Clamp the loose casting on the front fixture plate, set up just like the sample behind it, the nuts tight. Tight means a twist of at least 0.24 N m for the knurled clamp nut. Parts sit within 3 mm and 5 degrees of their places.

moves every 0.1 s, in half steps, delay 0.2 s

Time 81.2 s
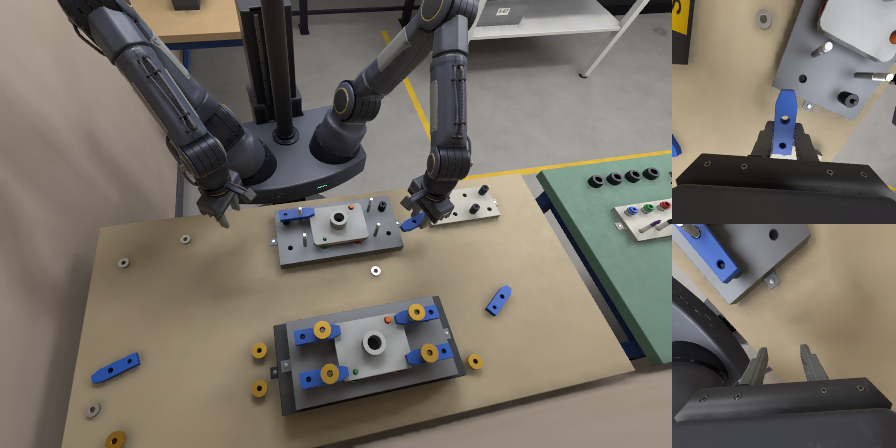C559 R438681360501600501462501408046e396579409 L562682364501600500454501589028e560584431

R406508485499538502500 L415472549499528502500
R410518483499536502500 L426482543499524502500
R417532484500534503500 L441494534502520501500
R438548488500528503500 L462508521
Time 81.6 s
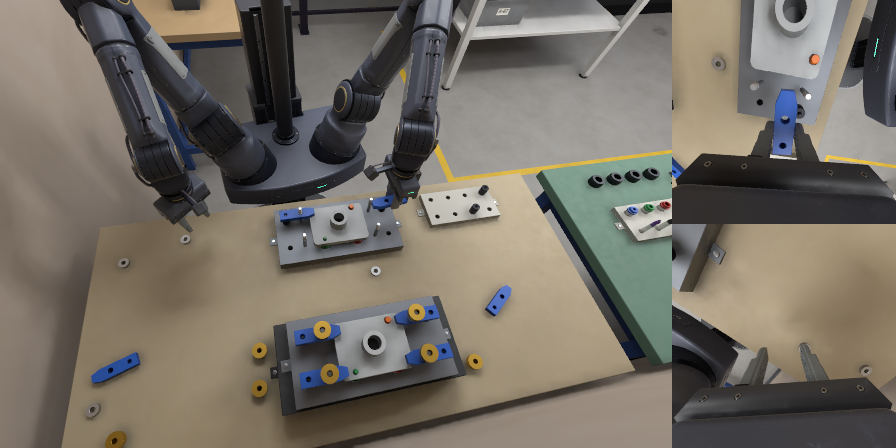C559 R417683357501600500438501422046e392581417 L544676375501600499474501597028e555580442

R462556492499518502500 L484514510
R483548496 L496510505
R496532499 L499502502
R499516502
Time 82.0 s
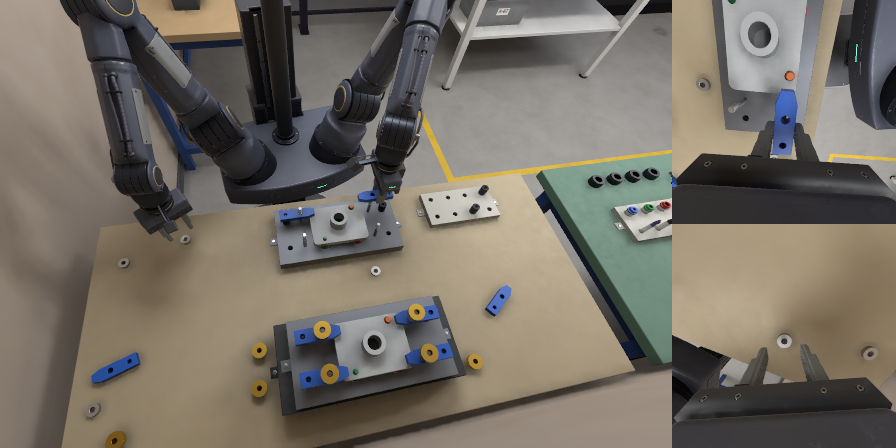C559 R405693354501600500424501435046e398579410 L537678379500600500481500598028e553579444

hold
hold
hold
hold
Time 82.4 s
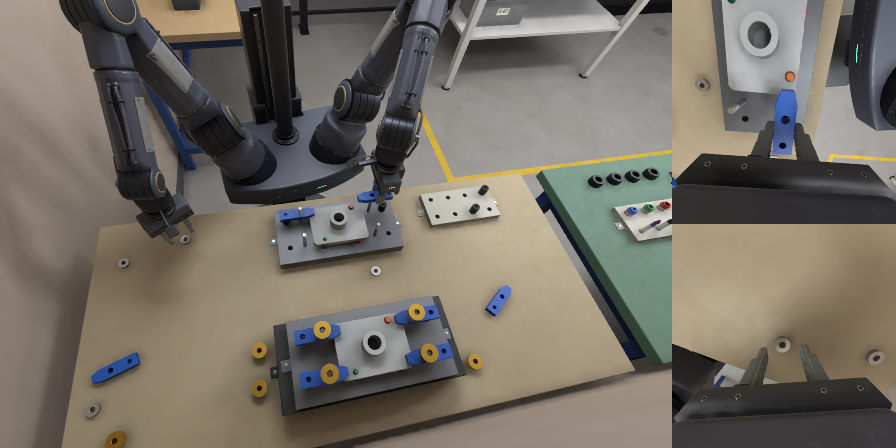C559 R405697354500600500425500434046e400578405 L537678379500600500481500598028e554579444

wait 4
R502498501 L502498501
L503500503
hold
L500498503
R500500503
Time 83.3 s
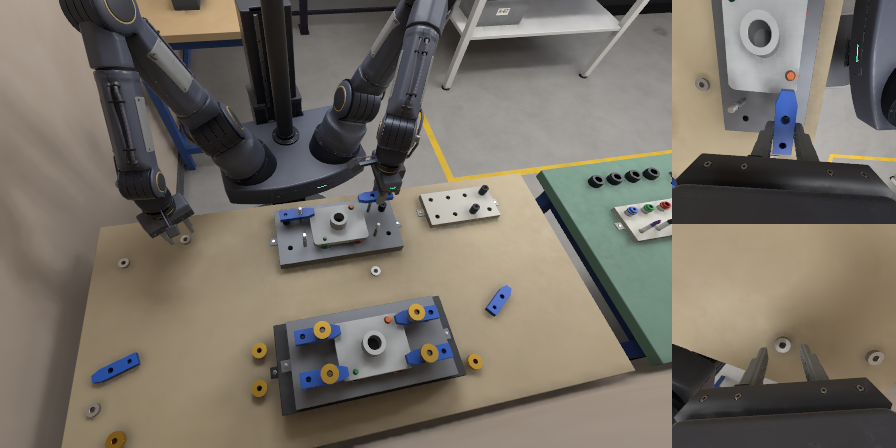C559 R405696354500600500425500434046e400578405 L537679379500600500481500598028e554579443

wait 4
R500498503
R503500503
R505502504 L500502503
R502506504 L500506503
R500508503 L500508503
R499508502 L499508502
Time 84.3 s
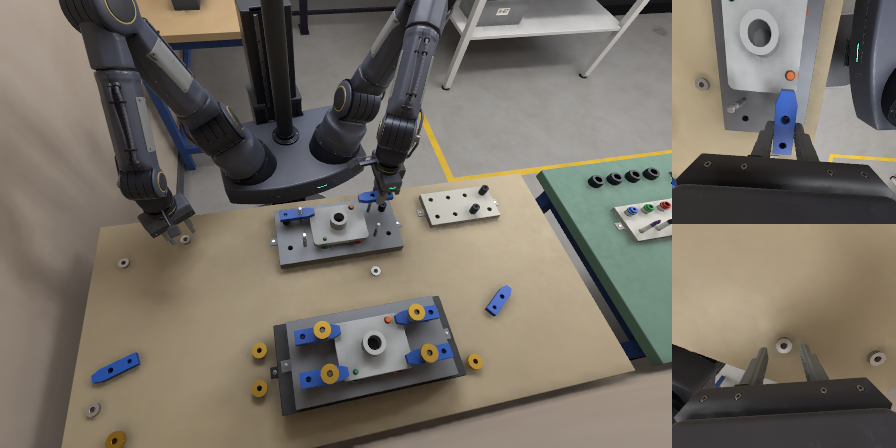C559 R406697355500600500425500434046e400578405 L537679379500600500481500598028e554579443

R499508502 L499508502
R499508502 L500506503
R500508503 L500508503
R500508503 L499508502
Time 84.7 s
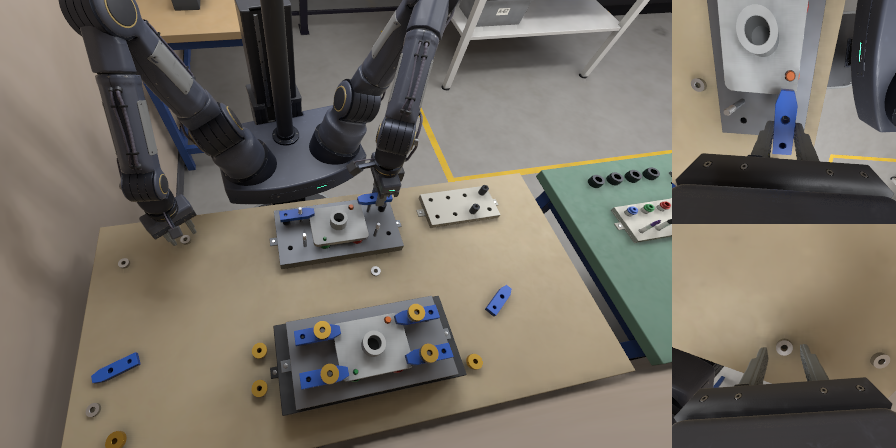C559 R406699355500600500425500434046e401578402 L537681379500600500481500598028e554580442

R499508502 L499508502
R499508502 L500508503
R502508501 L500508503
R500508503 L500508503
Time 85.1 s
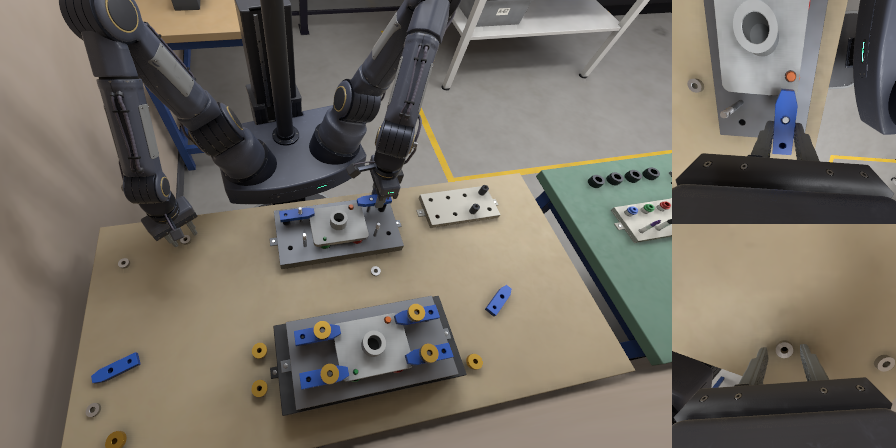C559 R406701355500600500425500434046e403578400 L537683379500600500481500598028e555580440

R500506503 L500508503
L499506502
R499500502 L499506502
L499508502
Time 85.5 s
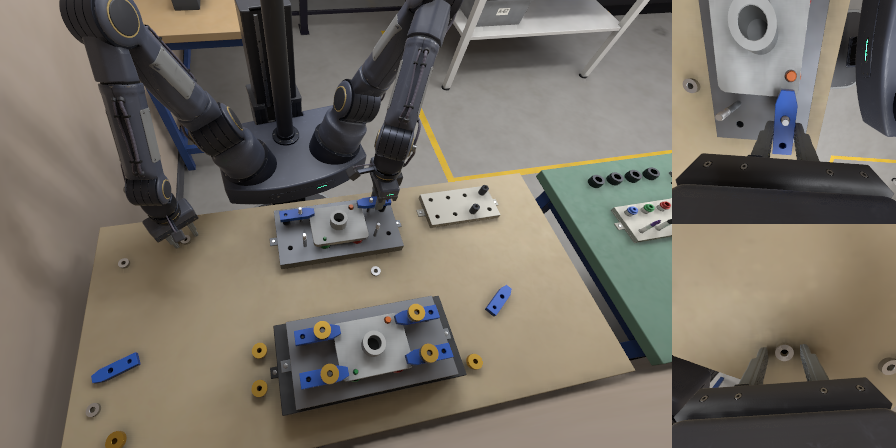C559 R406703355500600500425500434046e404578397 L537686379500600500481500598028e555580439

L500508503
L500508503
L500506503
L500498503
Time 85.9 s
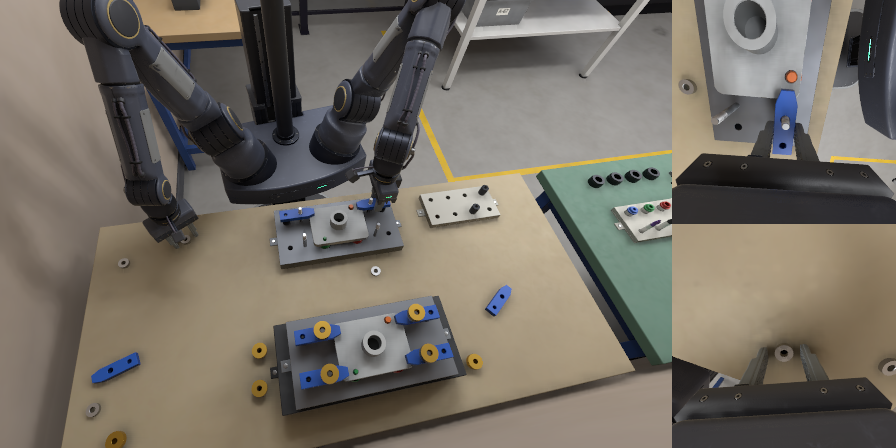C559 R406703355500600500425500434046e404578397 L537688379500600500481500598028e555581437

hold
L499498502
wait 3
R499498502500500500460 L500498503500500500512
R500498503500500500460
R500500503500500500460
hold
R499498502500500500461
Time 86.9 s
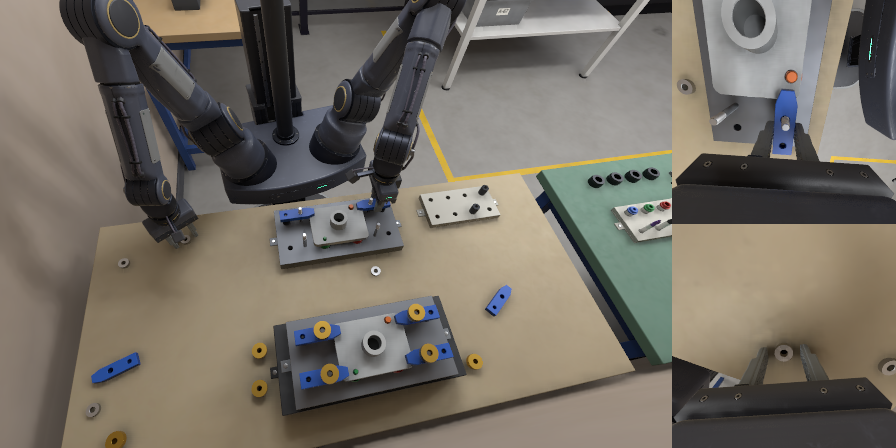C559 R406703355500600500425500434046e404578397 L537688379500600500481500598028e555581437

L499500502
hold
hold
hold
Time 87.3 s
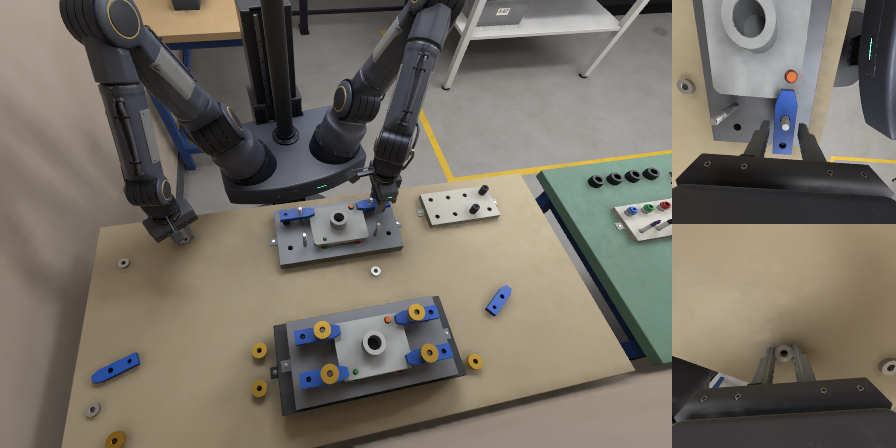C559 R406703355500600500425500434025e404578397 L537688379500600500481500598040e555581437

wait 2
R510480503 L503480503
R523462506 L513464503
R551454513 L543462504498490499500
R580454516 L575474507500476500500
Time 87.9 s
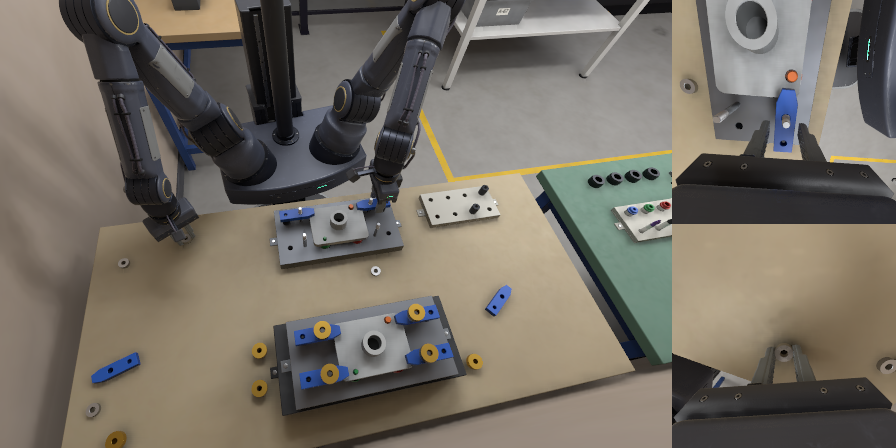C559 R407700355500600500425500434025e403578399 L538686379500600500481500598040e555580438

R598456519 L596484506500470500500
R600464520 L600492507500470500500
R602468521 L601496506500470500500
R603468523 L603498507498468499500
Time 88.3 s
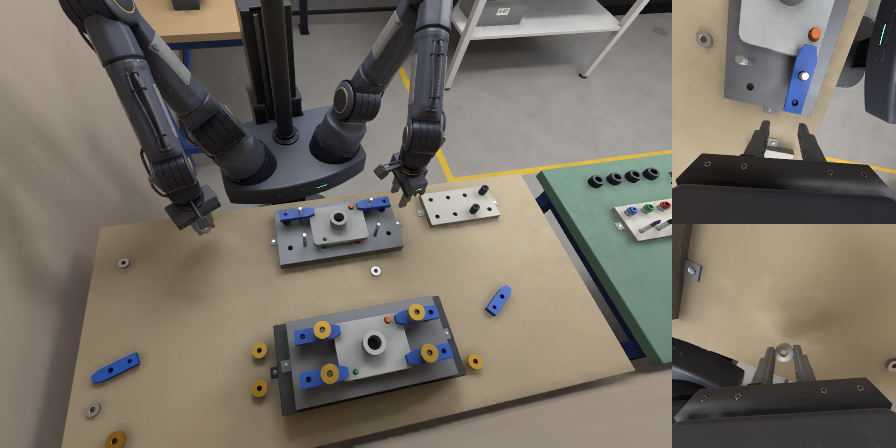C559 R425691358499600499425499434025e398579408 L554681380500600500464500593040e555580445

R604468521 L603500507498468499500
R606468520 L605500508501468498500
R603468520 L603500507501470498500
R604468521 L601500506498470499500
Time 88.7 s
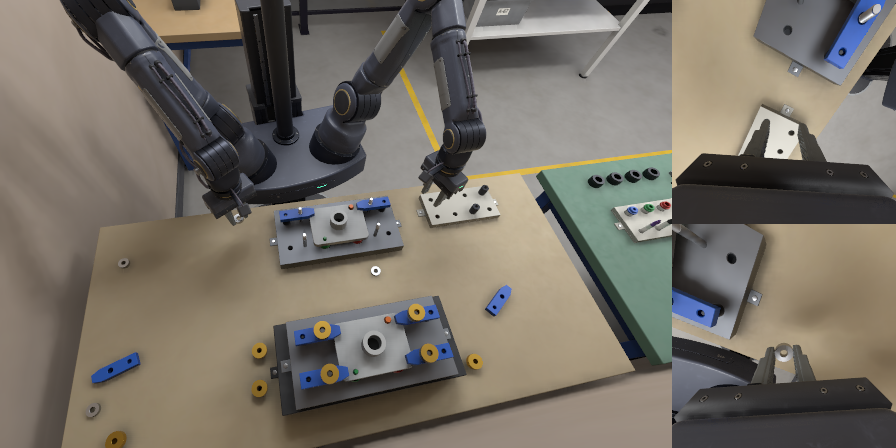C559 R445684362499600499425499434025e400578405 L574681381500600499445500584040e557581445

R606470522 L600502507500468500500
R603474523 L597506508501470498500
R590484520 L580516506500474497500
R575494515 L565522506498478499500
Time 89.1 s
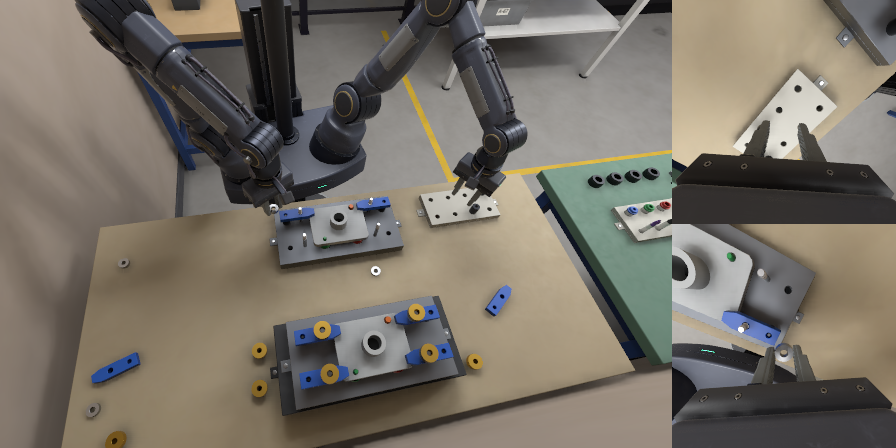C559 R470677366499600500425499434025e410576398 L600681382499600500425499566040e562584440

R546508510 L539522503498488499500
R522518505 L517520501
R505514504
L499502502
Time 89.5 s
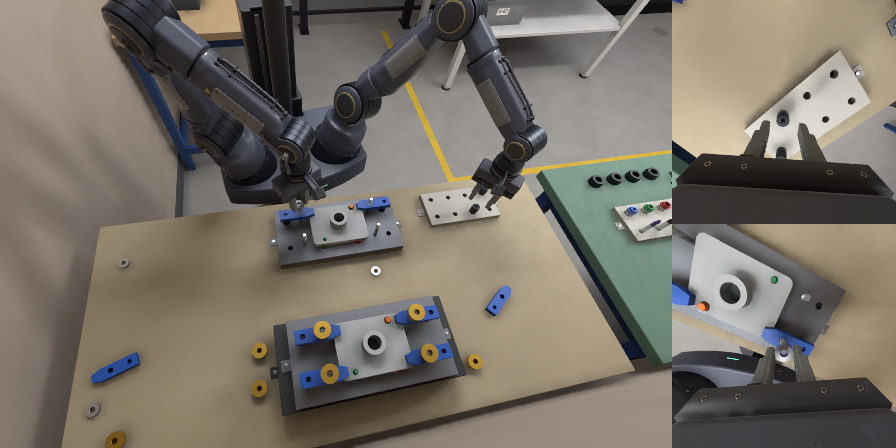C559 R484677369500600500425500434025e422576393 L612686382500600500417500556040e568588435

R497498500 L497498503500500500500
hold
L497498500
hold
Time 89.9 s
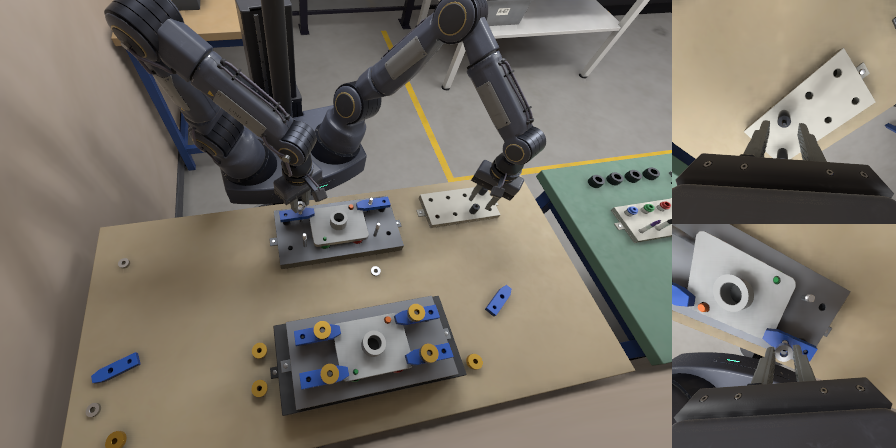C559 R485678369500600500425500434025e424576392 L612687383500600500417500556040e569588435

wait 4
R496500502 L497498500
hold
hold
R497498500
hold
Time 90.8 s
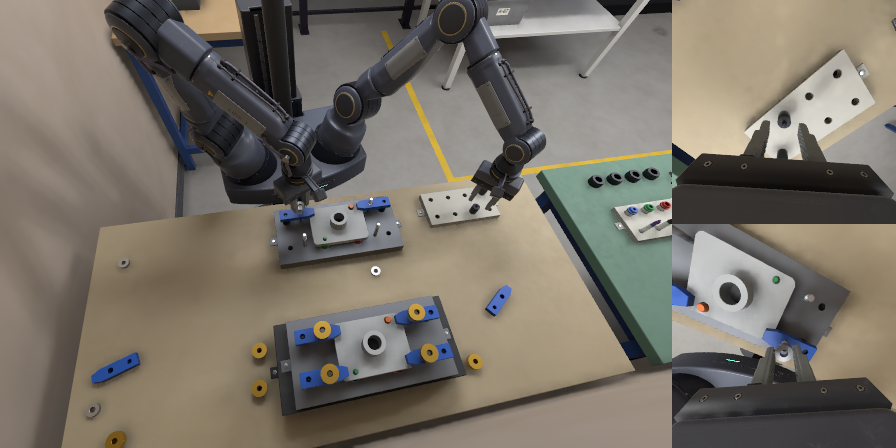C559 R484678369500600500425500434025e423576392 L612687382500600500417500556040e569588435

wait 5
R497500500 L496498502
R497504500 L496502502
R499508502 L497504500
R499508502 L499508502
R497508500 L499508502
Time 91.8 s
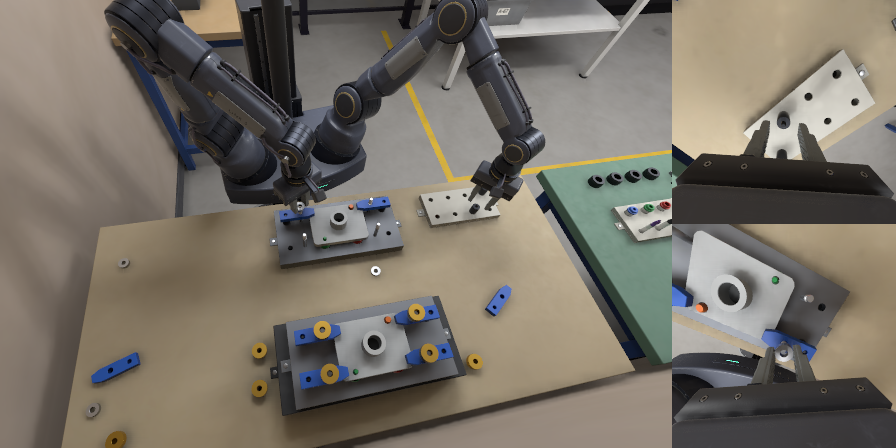C559 R484679369500600500425500434025e424576392 L612688382500600500417500556040e569588435

R496510502 L497508500
R497510503 L497508500
R499510502 L499510502
R497510500 L499508502
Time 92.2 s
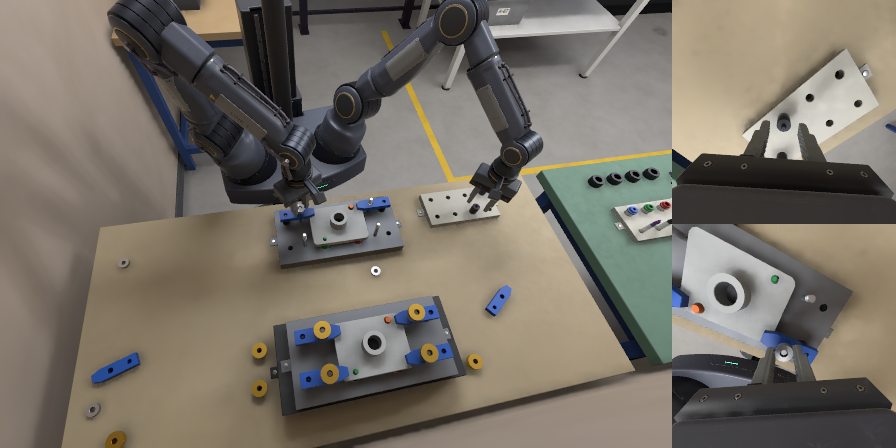C559 R484681369500600500425500434025e425576391 L612690382500600500417500556040e570589434

R497510500 L497508500
R497510500 L497508500
R497510500 L499508502
R499510502 L497508503
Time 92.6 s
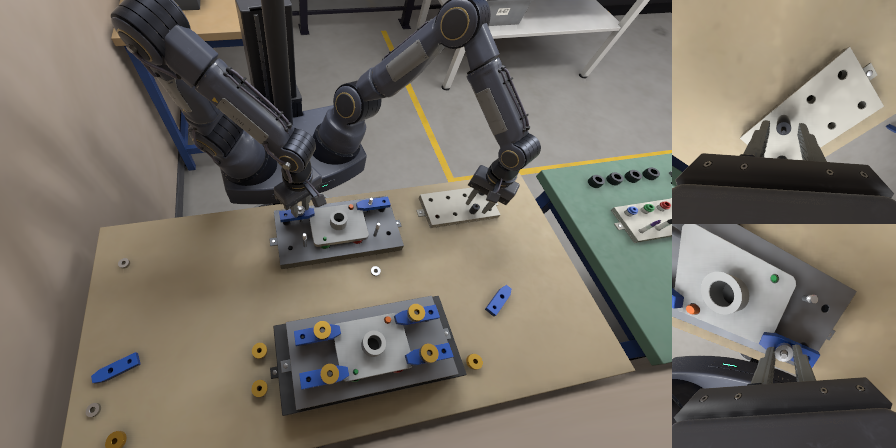C559 R484683369500600500425500434025e426577390 L612692382500600500417500556040e570590433

R499506502 L496508502
R499498502 L499496502
hold
L497494500
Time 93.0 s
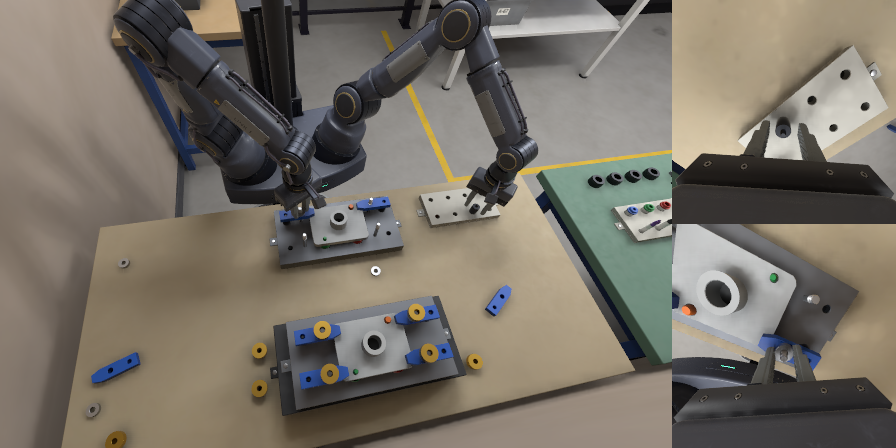C559 R484685369500600500425500434025e427577389 L612694382500600500417500556040e571590432

hold
L497498500
hold
R497500500500500500513
L499506502
L497512500500498500500
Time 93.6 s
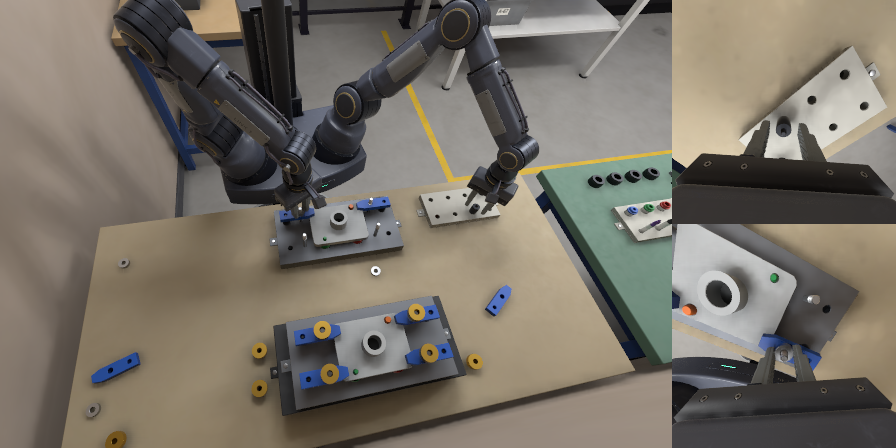C559 R484685369500600500425500434025e427577390 L612693382500600500417500556040e571590433

L497512500
L497510500
L497504503
hold
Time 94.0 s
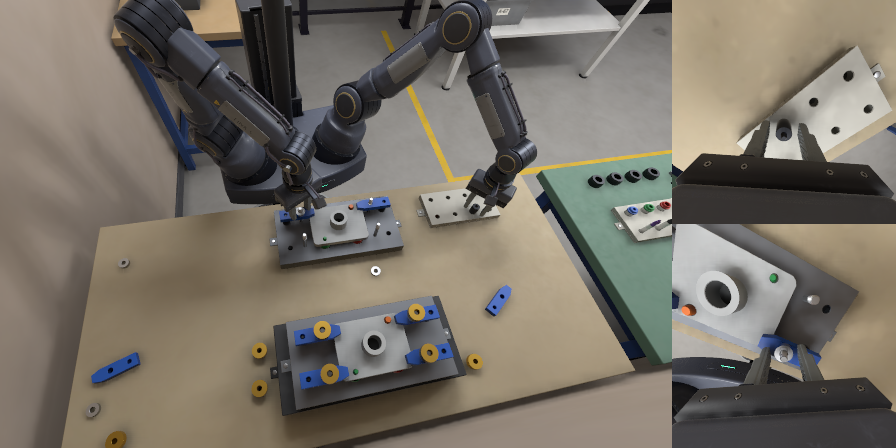C559 R484685368500600500425500434038e427577389 L612696382500600500417500556040e572591432

L499498502
L499498502500500500460
hold
L497498500
hold
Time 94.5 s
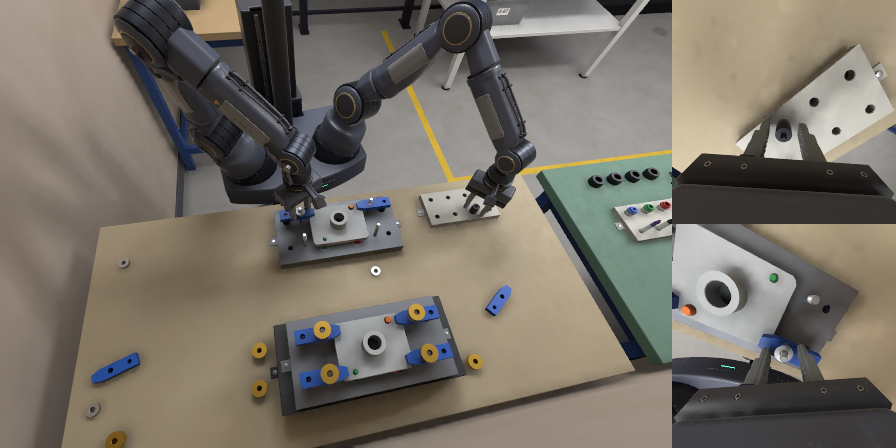C559 R484685368500600500425500434038e427577389 L612697382500600500417500556040e572591431

hold
hold
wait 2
R494478498 L499480502
R486458491500504500510 L494460501
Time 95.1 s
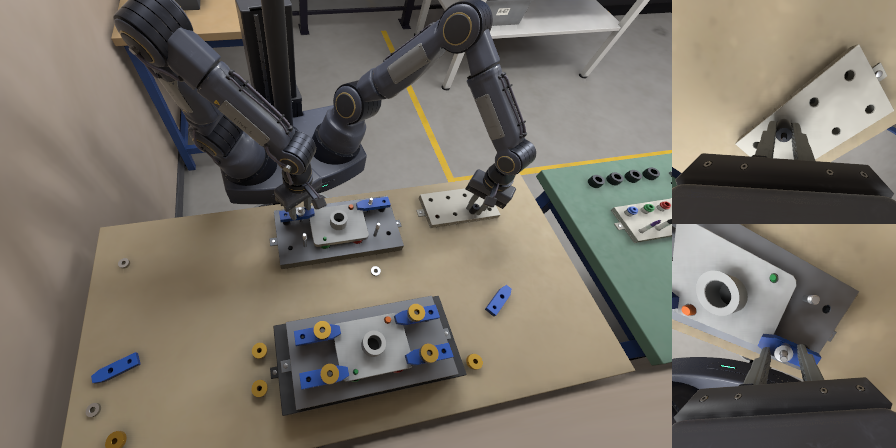C559 R484685369500600500425500434038e427577389 L612697382500600500417500556021e572591431

R466454472500516500500 L481438498
R444462449500530500500 L465426492
R430476434500538500500 L437432485
R427492432500538500500 L416450480
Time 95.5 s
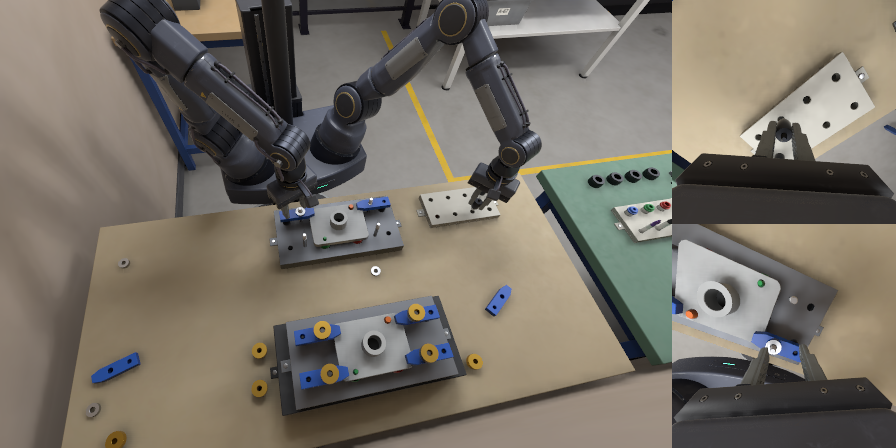C559 R480677364500600500419500441048e421576392 L610687382500600500417500556021e569589434

R426500429500538500500 L401466476
R426502429499538502500 L398478473
R428504430499536502500 L397486475
R428504430499536502500 L397486475
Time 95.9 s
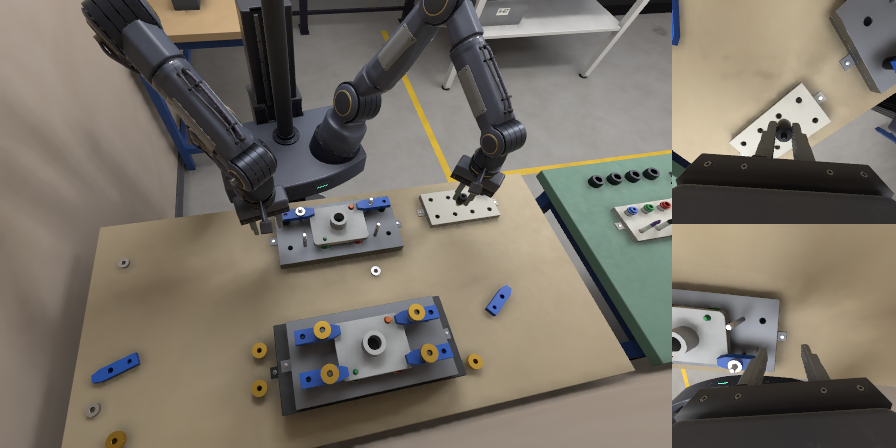C559 R466676350501600500407501463048e414577393 L594678378500600500417500556021e561583439

R428506430499538502500 L397488475
R426506429500538500500 L395488473
R426504429498538499500 L394488472
R426504429497538500500 L395486473
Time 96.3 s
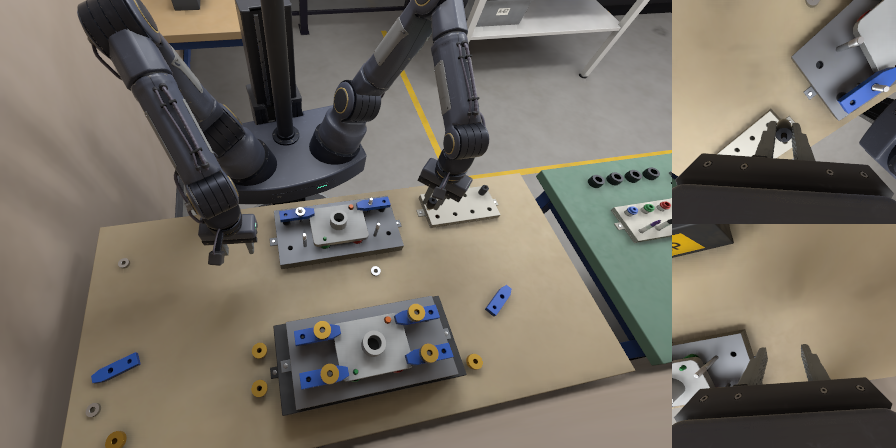C559 R448677333500600500400500494048e413578391 L569675371500600500417500556021e557581440

R426504429499538502500 L394486475500500500500
R429504432500538500500 L398488476
R428504430500538500500 L395488473
R428504430499538502500 L395488473
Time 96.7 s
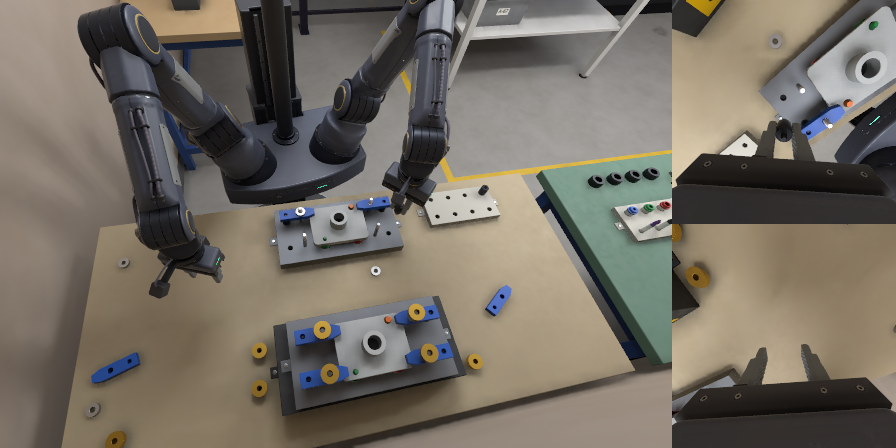C559 R432678317500600500403500523048e415580384 L546672365501600500417501556021e554580436

R426504429499538502500 L395488473
R428504430499538502500 L397488475
R429506432497538500500 L397488475
R429506432498538499500 L397488475
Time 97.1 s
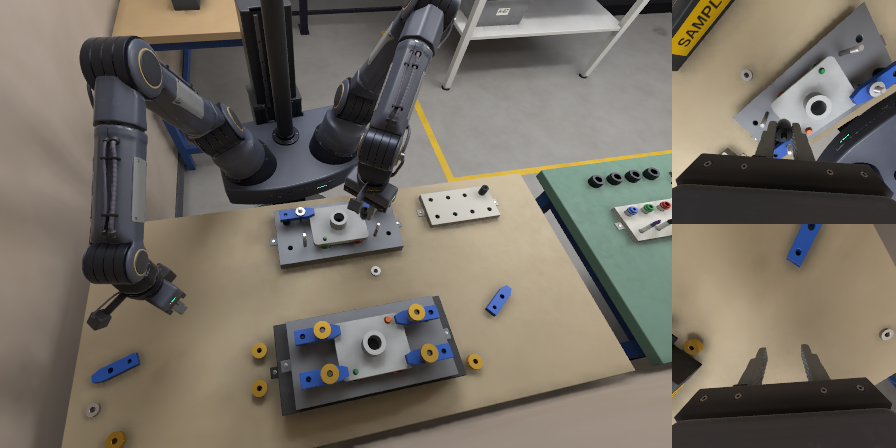C559 R416679301500600501414500550048e416585373 L523670359501600500417500556021e550580427

R428506430500538500500 L397488475
R428510430499538502500 L397490475
R432522434499536502500 L399498474
R440536440499534502500 L403512477
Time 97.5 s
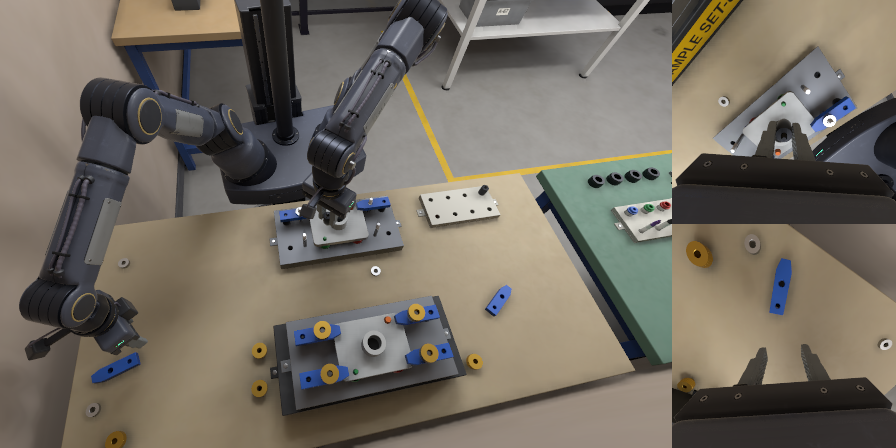C559 R400681286500600501432500573048e416594360 L500668353501600500417500556021e541582416

R456550456499528502500 L420542481
R473556476497518500500 L443568487
R489546491 L473574496
R498530499 L496568502
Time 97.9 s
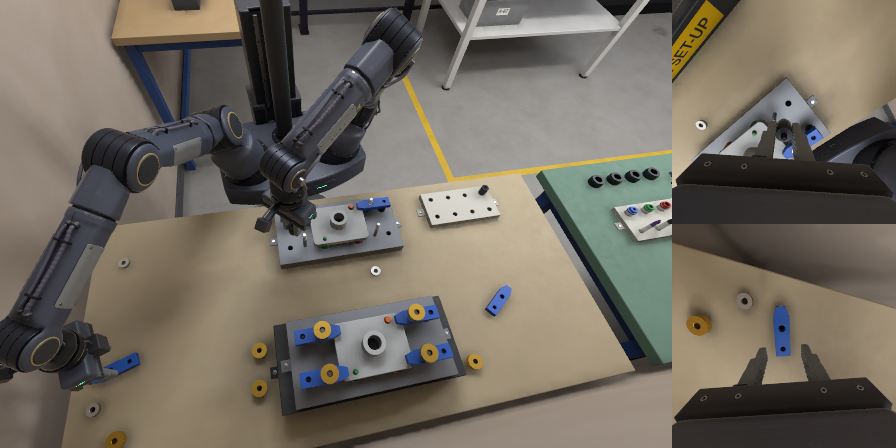C559 R388691274500600501451499587048e413610346 L480674348501600500417500556021e529586404

R503514503500500500500 L505554504
L503534503
R500498503 L500516503
hold
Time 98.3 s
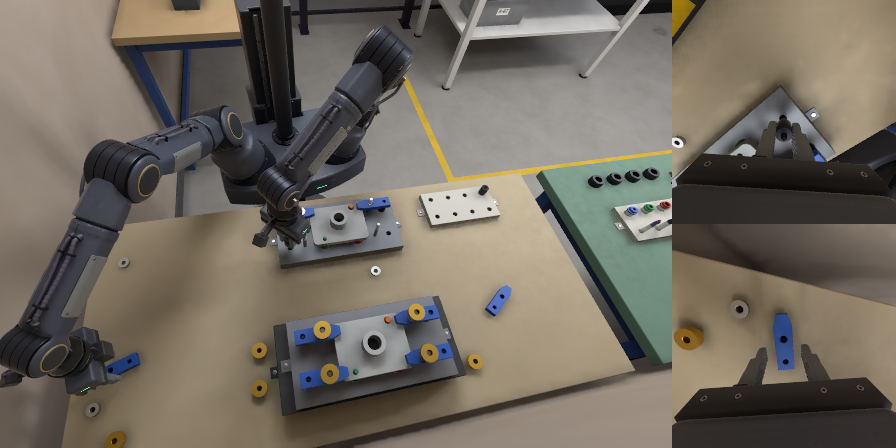C559 R387697273500600500452500588048e412614344 L478688347500600500417500556021e525590397

hold
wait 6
R505496504 L505498504
hold
hold
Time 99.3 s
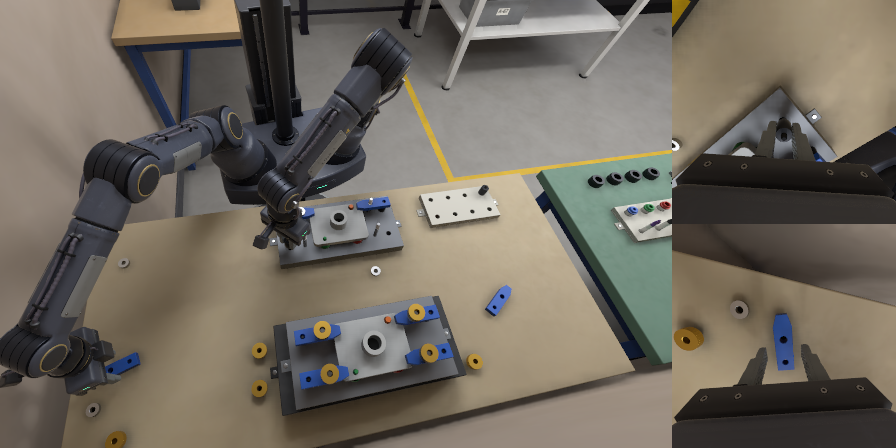C559 R387697273500600500452500588048e412614344 L478689347500600500417500556021e525591396

hold
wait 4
R502500504 L503500503
R503502505 L503502503
R502504504 L503506503
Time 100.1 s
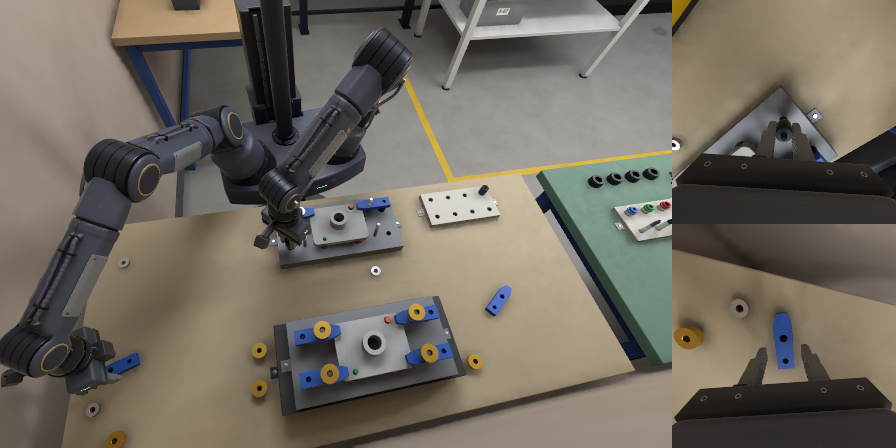C559 R388697273500600500452500588048e412614344 L478689347500600500417500556021e525591396

R502508504 L500508503
R503510503 L500508503
R502508501 L500506503
R500508503 L502508504
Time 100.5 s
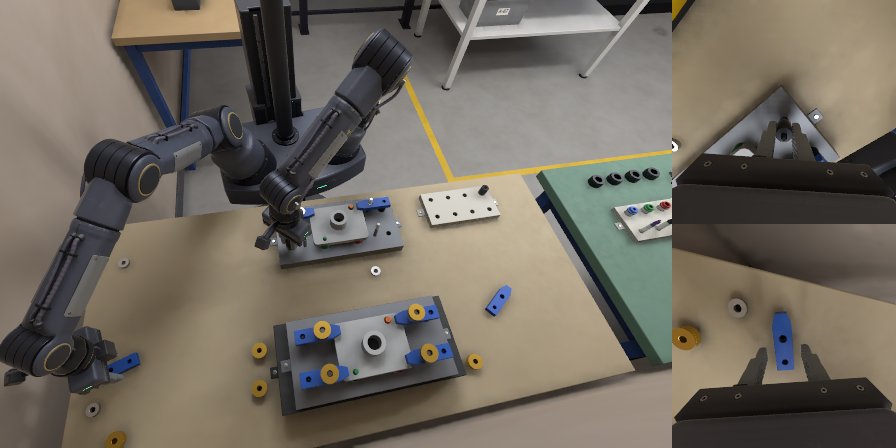C559 R388698273500600500452500588048e412614344 L479691347500600500417500556021e525591396

R500508503 L500508503
R500508503 L500508503
R500508503 L502506501
R502510504 L503506503
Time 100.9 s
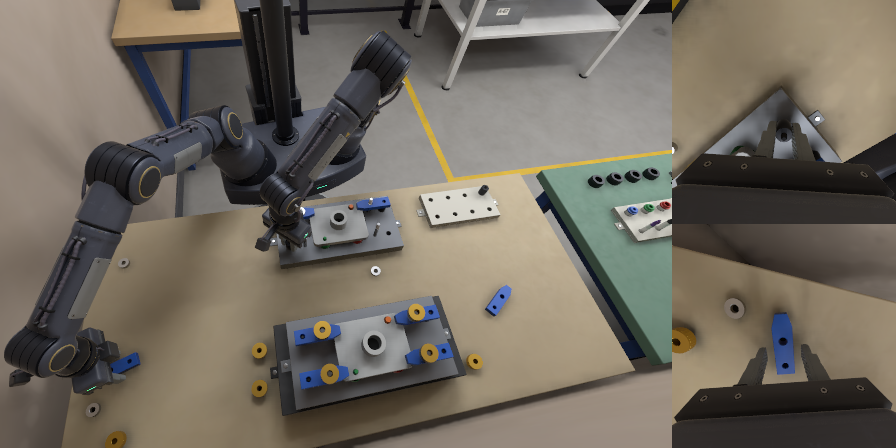C559 R388701273500600500452500588048e412615343 L478693347500600500417500556021e525592395

R503508503 L502504504
L500504503
L500498503
R500496503
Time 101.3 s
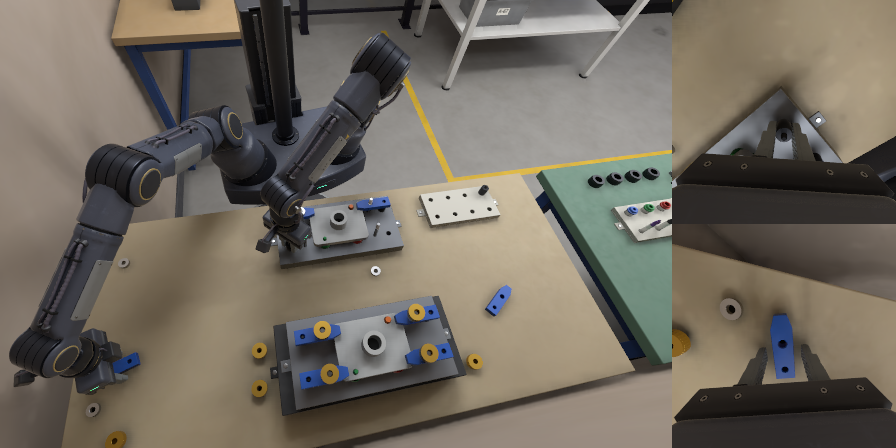C559 R388703274500600500452500588048e412616343 L479694347500600500417500556021e525592394

hold
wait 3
R500498503500500500460 L503498503500500500513
R500498503500500500460
R502498501500502500460
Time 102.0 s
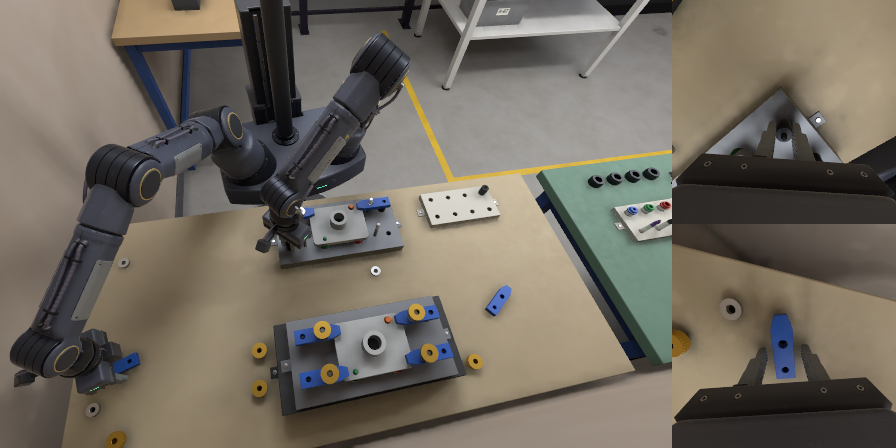C559 R388703273500600500452500588048e412615343 L478694347500600500417500556021e524592394

R502496501500500500460 L500498503
R500496503500500500472
hold
hold
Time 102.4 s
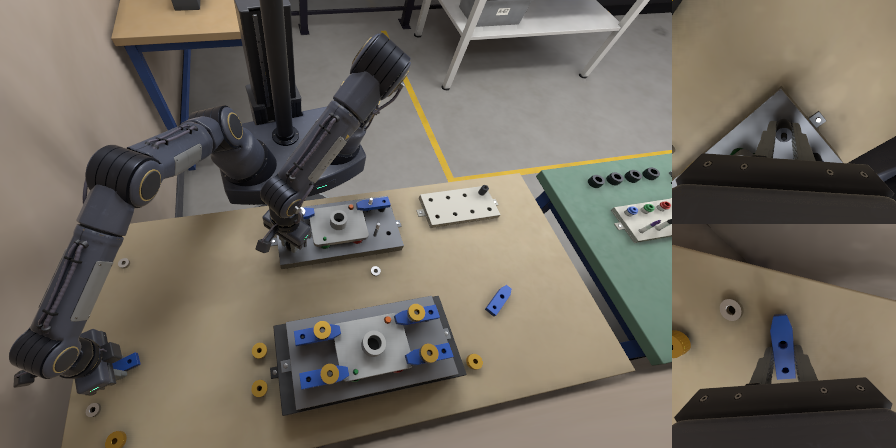C559 R388703273500600500452500588028e412616343 L479694347500600500417500556021e525592394

hold
hold
hold
R509480508499496502500 L502482504
R515466513499492502500 L502464504
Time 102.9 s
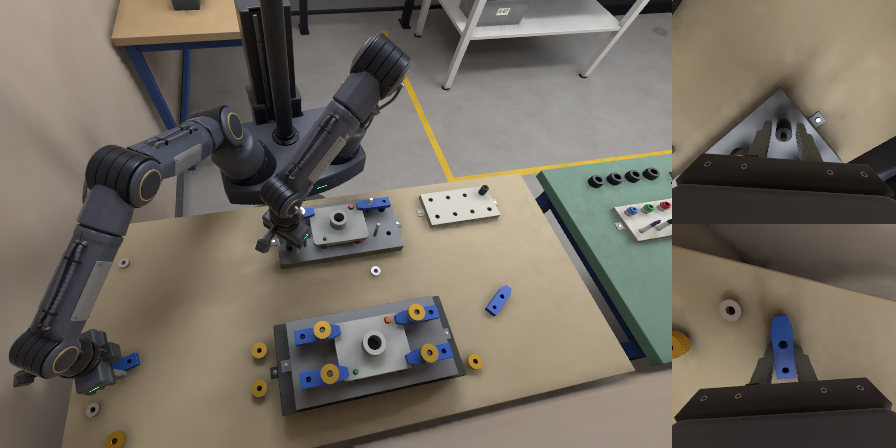C559 R388703273500600500453500588028e412616343 L478694347500600500417500556034e524592394

R526462522498480499500 L503446503
R537466530500468500500 L507438504500500500506
R542472534500464500500 L527430512
R543476536500464500500 L553430523
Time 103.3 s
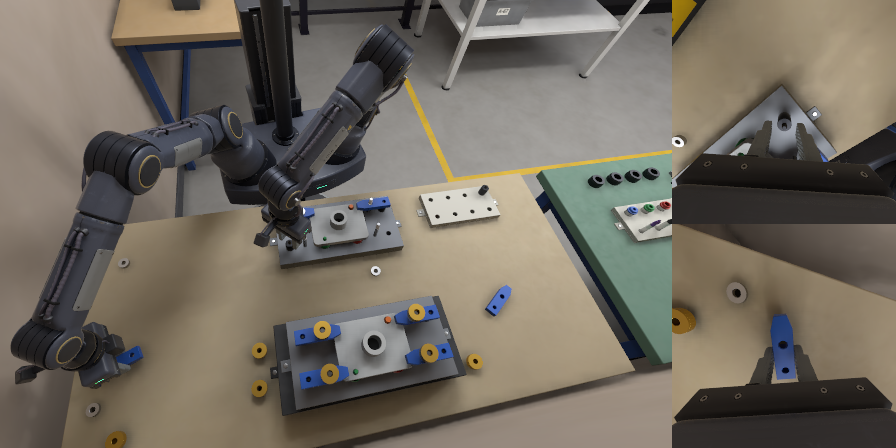C559 R392697276500600500443500582028e413610346 L479685347500600500417500556034e526590397

R543482536500464500500 L578452531
R543484536500464500500 L592478537
R543484536500462500500 L598494539
R543484536500464500500 L598502539
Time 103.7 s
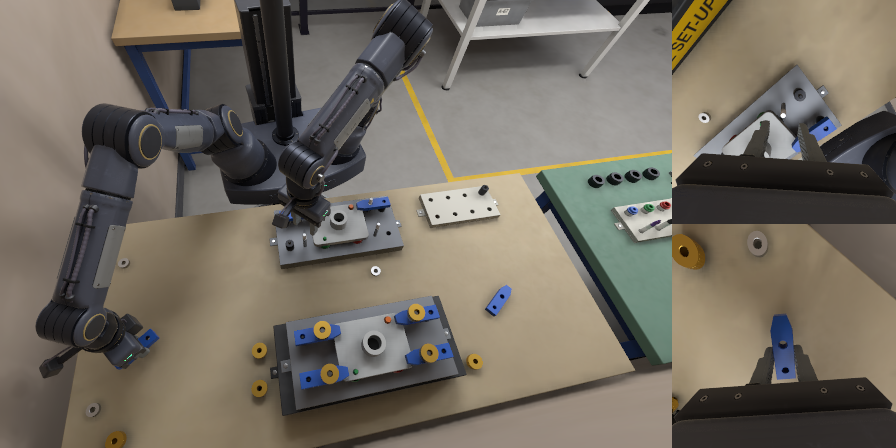C559 R400694283500600500425500566028e415601353 L489674351500600500417500556040e534584408

R545484537500464500500 L600506539
R543486536500464500500 L600506539
R543486536500464500500 L598506539500500500500
R543486536500462500500 L599506537
